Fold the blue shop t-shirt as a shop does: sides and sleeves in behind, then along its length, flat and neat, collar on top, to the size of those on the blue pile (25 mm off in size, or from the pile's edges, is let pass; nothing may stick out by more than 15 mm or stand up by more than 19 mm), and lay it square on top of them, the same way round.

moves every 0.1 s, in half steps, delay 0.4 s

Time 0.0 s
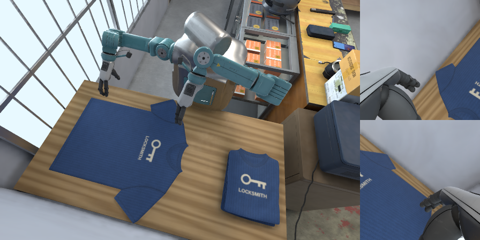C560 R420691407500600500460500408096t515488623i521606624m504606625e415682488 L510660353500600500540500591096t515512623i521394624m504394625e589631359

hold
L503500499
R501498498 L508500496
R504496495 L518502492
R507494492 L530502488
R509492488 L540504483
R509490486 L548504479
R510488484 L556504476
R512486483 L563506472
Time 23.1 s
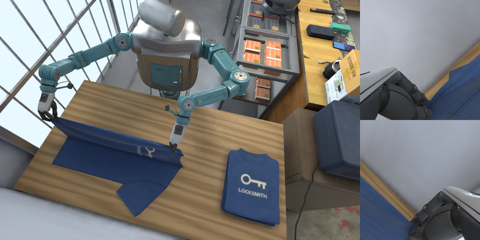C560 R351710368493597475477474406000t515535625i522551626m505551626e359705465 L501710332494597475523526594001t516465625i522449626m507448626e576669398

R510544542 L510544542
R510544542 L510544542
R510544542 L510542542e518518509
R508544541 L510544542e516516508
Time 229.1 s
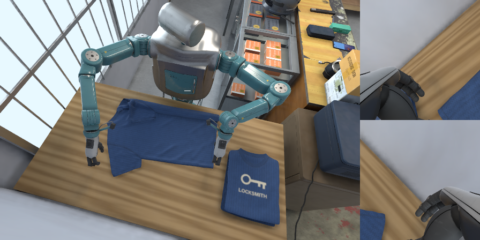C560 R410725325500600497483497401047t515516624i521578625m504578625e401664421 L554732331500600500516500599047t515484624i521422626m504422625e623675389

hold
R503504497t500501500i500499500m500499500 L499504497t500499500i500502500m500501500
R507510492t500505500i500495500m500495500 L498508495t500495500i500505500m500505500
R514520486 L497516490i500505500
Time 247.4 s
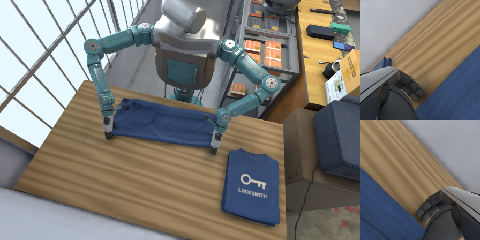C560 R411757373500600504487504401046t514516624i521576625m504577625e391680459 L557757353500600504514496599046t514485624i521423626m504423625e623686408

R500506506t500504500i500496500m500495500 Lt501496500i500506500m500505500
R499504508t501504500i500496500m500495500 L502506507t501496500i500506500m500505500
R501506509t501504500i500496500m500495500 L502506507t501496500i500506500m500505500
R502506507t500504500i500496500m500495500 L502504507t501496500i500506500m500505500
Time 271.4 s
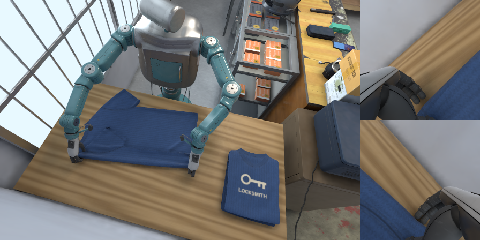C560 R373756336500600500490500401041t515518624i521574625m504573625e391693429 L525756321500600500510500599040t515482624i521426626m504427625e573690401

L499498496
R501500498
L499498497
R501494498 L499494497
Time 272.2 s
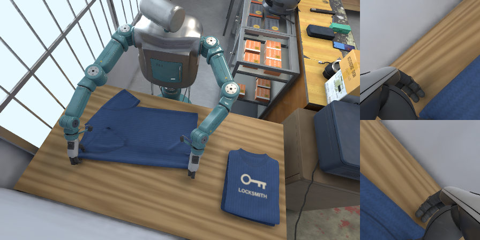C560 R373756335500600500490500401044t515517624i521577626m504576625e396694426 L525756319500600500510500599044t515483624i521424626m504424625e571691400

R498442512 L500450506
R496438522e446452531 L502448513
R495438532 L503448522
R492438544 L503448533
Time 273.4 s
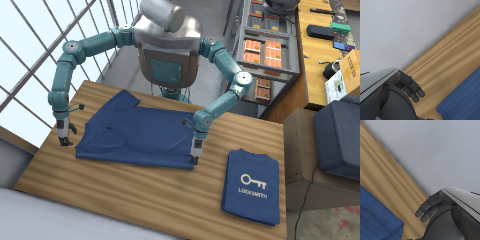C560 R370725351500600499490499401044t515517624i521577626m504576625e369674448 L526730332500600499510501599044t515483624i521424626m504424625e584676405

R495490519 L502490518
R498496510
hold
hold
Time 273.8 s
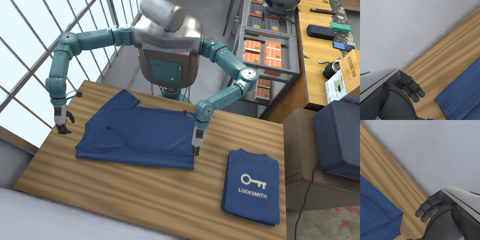C560 R368718363500600499490499401044t515517624i521577626m504576625e362672460 L527724341500600499510501599044t515483624i521424626m504424625e590674408

hold
hold
hold
L499500502
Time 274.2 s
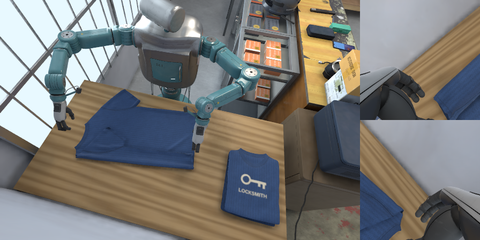C560 R367717366500600499490499401044t515517624i521577626m504576625e361671462 L528723343500600500510500599044t515483624i521424626m504424625e591673409

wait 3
R504502506502500501500 L501502504
R511504517 L502504513
R523506532504498499500e492492523 L503508522503498499500
R531510543506498500500 L504510531
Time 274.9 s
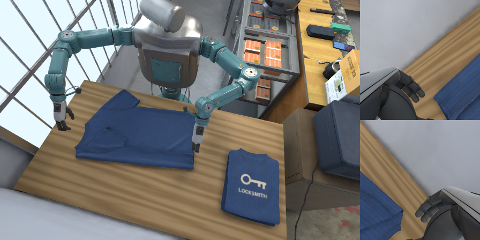C560 R367717366500600500490500401044t515517624i521577626m504576625e361671462 L528723343500600500510500599044t515483624i521424626m504424625e591673409

R540512555509498499500 L507514539504498499500
R547516564509498499500 L509518546504498499500
R553518570509498499500 L507518551504498499500
R556520574511498498500 L508518554504498499500e518502515
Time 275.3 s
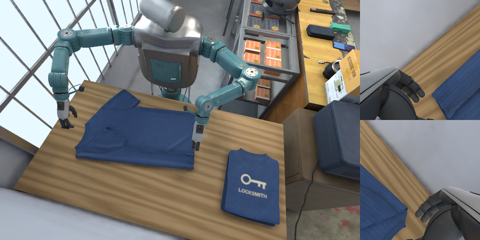C560 R371718371500600502491502400044t515517624i521577626m504576625e360671465 L528724347500600501509499600044t515483624i521424626m504424625e592674410

R557520576511496498500 L508518554504496499500e518498515
R555518576511496500500 L508520554504496499500
R552518572511498500500 L507518551506498500500
R550516567511498498500 L508516548506498500500
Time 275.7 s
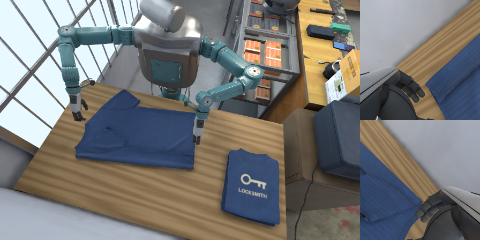C560 R381722385500600508492508401044t515517624i521577626m504576625e358672473 L529728357500600503508497600044t515483624i521424626m504424625e597675413

R545516559510498497500 L506516541
R537514550507498498500e496498516 L506514536503498499500
R526510535506498500500 L504508525
R516504521504498499500 L503504516
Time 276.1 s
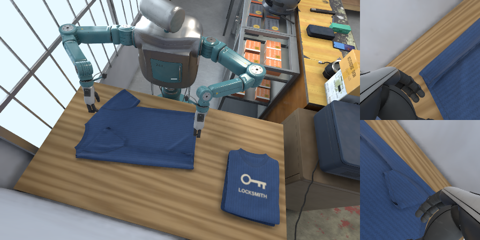C560 R393725401500599515494515401044t515517624i521577626m504576625e356674480 L531732368500600507506493600044t515483624i521424626m504424625e601676417

R509504510 L502504507502500501500
hold
hold
hold
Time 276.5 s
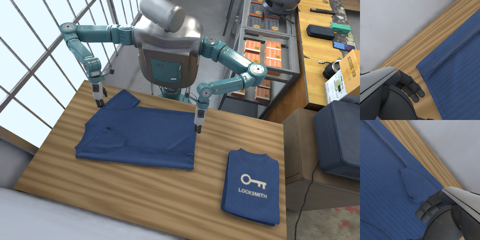C560 R400728411500598520495520402044t515517624i521577626m504576625e355674483 L532734375501600508505492600044t515483624i521424626m504424625e603677419

B496501499
B485503496
B470505493
B457508490
B449510487
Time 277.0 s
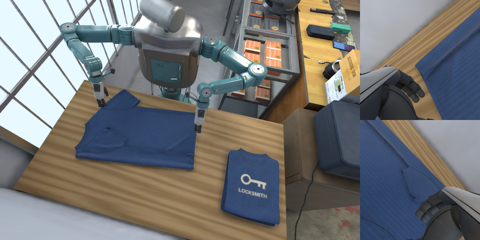C560 R401728412501598520496520402044t515517624i521577626m504576625e355675483 L533734376500600509504491600044t515483624i521424626m504424625e604677419

B446511486
B449510487
B456508489
B468506492
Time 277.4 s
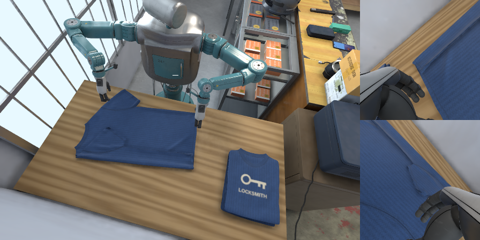C560 R403728424501598521494521402044t515517624i521577626m504576625e359675497 L534734386500600509506491599044t515483624i521424626m504424625e606677428

B483503496
hold
hold
hold
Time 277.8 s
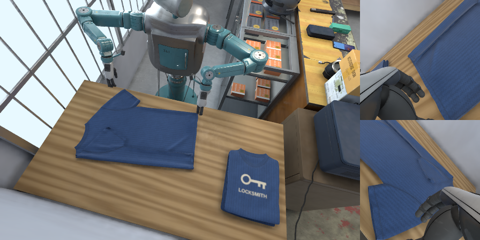C560 R408728450502598520490520403044t515517624i521577626m504576625e367675524 L538734406501600508510492599044t515483624i521424626m504424625e611677445

hold
hold
hold
R500504500498500499500t500503501i500496500m500498501 L498504499t500497500i500503500m500502500
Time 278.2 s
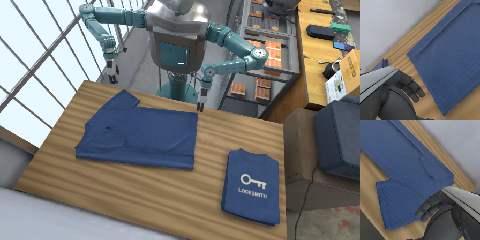C560 R409728454502598520489521403044t515517624i521577626m504576625e369675529 L538734410501600509511491599044t515483624i521424626m504424625e612677448

R504510499496500501500t500504500i500496499m500499500 L498508499498500499500t500495500m500501500
R506518500496500501500t501517497i500489498m500495499 L496514499496500501500t501484497i500510498m500505499
R509526499493500502500t500503500i500498500m500499500 L492520497496500501500t500499500i500501500m500500501
R510532497489502502500t501512498i500492499m500495499 L491528497496500501500t500491498i500507498m500504499
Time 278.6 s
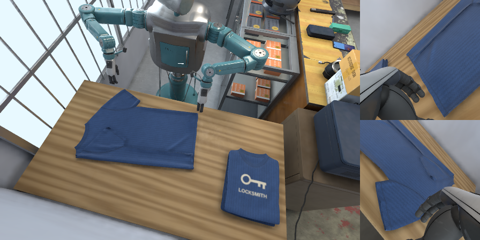C560 R409728454502598520489520403044t515517624i521576626m504576625e369675528 L538734409501600509511491599043t515483624i521424626m504424625e612677448

R511538498487502502500t499493501i500504501m500500501 L491532497493500502500t499506501i500497500m500501500
R511544498485500501500 L492536497491500501500i500497501m500501500
R511546500485500501500t499492501 L492538497491502501500
R511550500485500501500 L492540497493502502500
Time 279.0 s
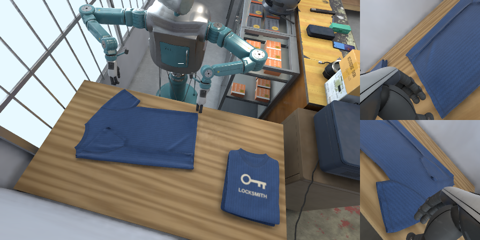C560 R411733454501599516489516402029t516527624i521569625m504573625e369676529 L537738409501600506511494599031t516474623i521430625m504426625e611679448

R511552500487500502500 L494540498493500502500
R508550501489500502500 L496540499494500500500
R506548500491500501500 L498538499494500500500
R504544501494500500500 L497534501e493512495
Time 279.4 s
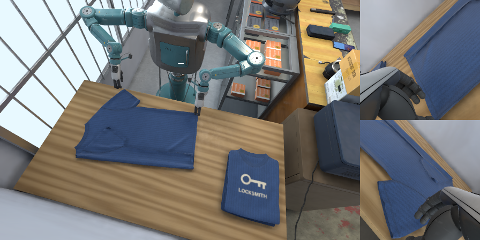C560 R413742453501600505488505401036t515522624i521572625m504572626e368679530 L535746408500600500512500599035t515478624i521428626m504428625e610683446

R502536501494500500500 L499528502497500501500
R502526501496500501500 L500518500
R502518501 L500514500
L500506500498500499500
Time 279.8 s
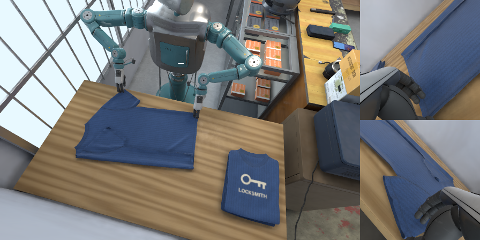C560 R415753453500600497488497401036t515521624i521572625m504572626e369683529 L535754408500600496512504599035t515478624i521428626m504428625e608688446

R500504500500500500500 L500506500
hold
hold
R499504497t500503500i500497500m500497500 L501506496t501498500i500504499m500502500
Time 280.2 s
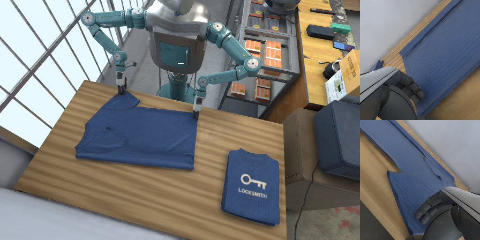C560 R415758453499600495488494401036t515521624i521572625m504572625e369685528 L534757408499600495512505599036t514479624i521428626m504428625e608689445

R500504494t500505500i500495500m500495500 L500504494t501495500i500506499m500505500
R498504493i500495500 L501504492t501495500i500505500
R498504493t501501500i500495500m500495500 L499504491i500504500m500505500
R498504493t501501500i500495500m500495500 L498504493t500496500i500504500m500505500
R499504491i500495500m500495500 L499504491t500496500i500504500m500505500
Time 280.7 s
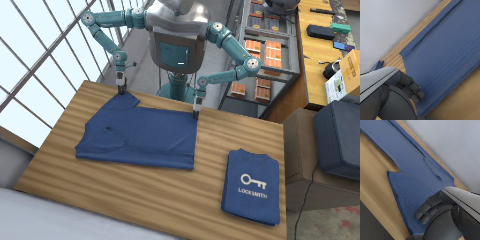C560 R415758452499600494488494401035t515522624i521571625m504572625e369685528 L534757408499600494512506599035t514479624i521428625m504428625e608689445

R498504493i500494500m500495500e502494490 L501504492t500495500i500504500m500505500
R498504493i500494500m500495500 L501506492t500495500i500504500m500505500
R499504491i500494500m500495500 L501506492t500495500i500504500m500505500
R499506491i500494500m500495500 L501506492t500494500i500504500m500505500
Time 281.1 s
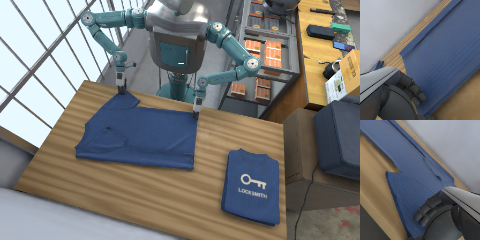C560 R415757451499600494488494401031t514519625i521566626m504566625e369685527 L534757406499600495512505599027t515476624i521435625m504434625e607689445

R497506490i500493499m500495500 L499506491t500493500i500504500m500505500
R499506491i501493499m500495500 L498506493t500493500i500504500m500505500
R498506493i500494499m500495500 L500506494t500492499i500505500m500505500
Ri500495500m500495500 Lt501491499i500505500m500506500
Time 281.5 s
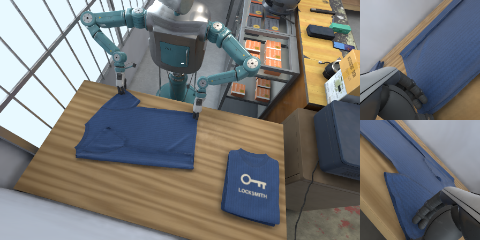C560 R415757450499600494488494401029t514515625i521560626m504560625e369684525 L534757405499600494512506599018t515473625i521440625m504440625e607689445

Ri500496499m500495500 Lt501492499i500505500m500506500
Ri500496499m500495500 Lt500494500i500505500m500506500
Rt501513499i500499500m500501500 Lt500495500i500506499
R497504497t502519498i500497499m500500499 Lt500493499m500500499
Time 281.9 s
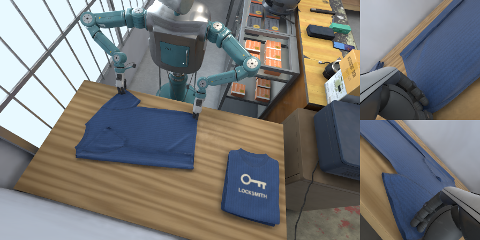C560 R415757449500600495488495401026t514512625i521552625m504553625e369684524 L534757404499600494512506599008t515469625i521445625m504446626e606689444

R498498495t502525496i499493497m500498498 L500504500m500502499
R497488490t502528495i499491496m500496498 L500502500t501488496i499508497m500505498
R496472482t502527495 L501496498t501482494i499513495m501507497
R496456475t502524495 L501490496t502480492i499514494m501507496
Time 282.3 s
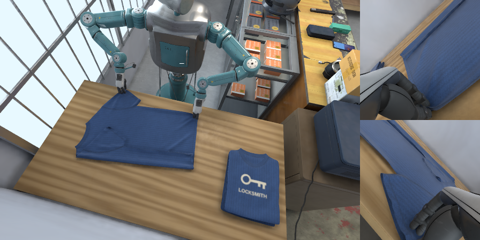C560 R415757449499600495488495401022t514511625i521548625m504548625e369684524 L534757403499600494512506599000t515464625i521449626m504451626e606689444

R499448480t502513497i499495498m500497500 L499484496
R497440478 L499480496m500507497
R496436471t502511497i499493497m500497500 L500480494i495512495
R496434464t503513497m500497500 L499480491502500501500
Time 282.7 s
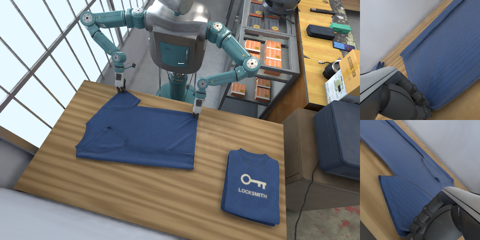C560 R414755448499600495488495401000t515529623i521542622m504546623e369683524 L534757403500600494512506599000t516462625i522449626m504452626e607689444

R495436460497500501500e504472478 L498480489
R495438456t503513497m501498499 L498480489500500500500
R494442451497500501500 L500482487
R493446449496500501500 L499484485498500499500e497486497
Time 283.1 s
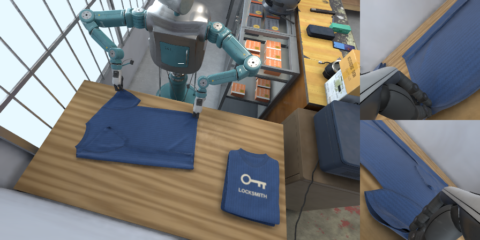C560 R414743442499600495488495401000t514532623i521544623m504544623e369680523 L534753402499600494512506599000t516462625i524450626m504454625e607687444

R493454449 L499486485
R494460451496500501500m500497498 L498488487497500501500
R497464456 L498490489
R496470464 L498492489
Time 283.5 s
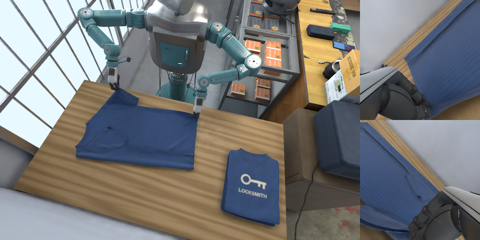C560 R413729433499600493488493401000t514535623i522543623m505544624e370674518 L534749400499600495512505599000t515462625i521450625m504454625e607685444

R496480475498500499500t502509497 L498494493
R497488484 L499496496
hold
R499498497i498498499m500501499
